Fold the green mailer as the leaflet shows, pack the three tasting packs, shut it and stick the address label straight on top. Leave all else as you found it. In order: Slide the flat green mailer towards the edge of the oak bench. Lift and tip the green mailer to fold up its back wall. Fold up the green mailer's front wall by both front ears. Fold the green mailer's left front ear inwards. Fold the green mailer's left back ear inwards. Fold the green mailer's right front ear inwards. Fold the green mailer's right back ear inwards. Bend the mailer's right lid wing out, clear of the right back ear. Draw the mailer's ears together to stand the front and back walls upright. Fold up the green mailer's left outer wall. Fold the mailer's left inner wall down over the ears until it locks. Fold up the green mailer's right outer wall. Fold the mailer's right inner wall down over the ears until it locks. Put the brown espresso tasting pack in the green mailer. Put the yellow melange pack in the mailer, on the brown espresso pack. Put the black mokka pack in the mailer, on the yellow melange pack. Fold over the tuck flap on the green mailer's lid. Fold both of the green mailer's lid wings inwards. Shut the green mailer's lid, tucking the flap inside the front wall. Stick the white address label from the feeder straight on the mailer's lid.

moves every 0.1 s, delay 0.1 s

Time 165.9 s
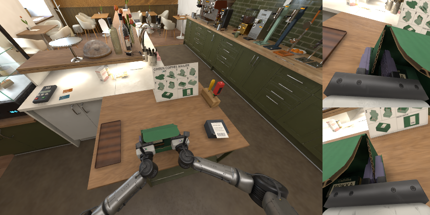C549 R524650335481512597598503519002e607636257 L475650324474512596596497526026e426659227 E496549

L509496469e500505483
L511495460499501500530e499506478
L504492467496504502500e491503483
L496490482492508505500e481497494
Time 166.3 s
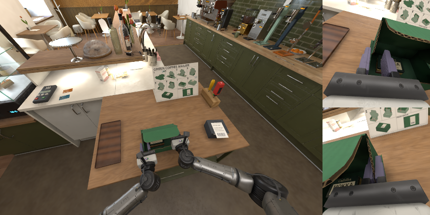C549 R524650335481512597598503519002e607636257 L479648310476514596597497525026e426661220 E496549

L489489495490511508500
L487489501489512508500
L486489503488512508500
L486489504488511508500
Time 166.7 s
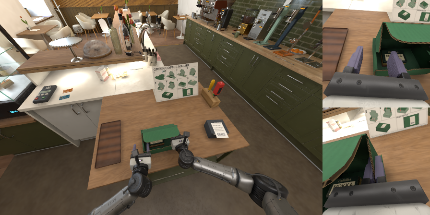C549 R524650335481512598598503518002e607636257 L474643307489527596599511508056e415658220 E496549

L486489504488511507500
L486489503488512507500
L486489502489512508500
L486490502488512508500e471474518
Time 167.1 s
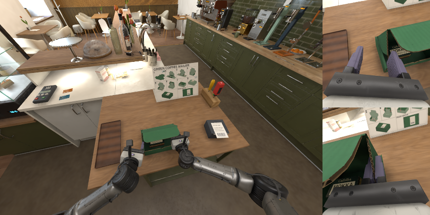C549 R524650335481512598598503518002e607636257 L468639309502543590597522488056e403650227 E496549

L485490503488512507500e472473518
L485489503488512507500e475474516
L487490502488512508500e480474516
L490490503489511508500e484475517
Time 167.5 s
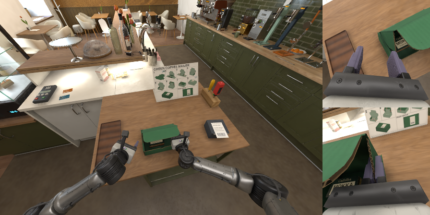C549 R524650335481512598598503518002e607636257 L462634310511559580589529466056e392639234 E496549

L496490504489511509500
L504489504490511510500
L514489506491511511500
L521490508492511513500
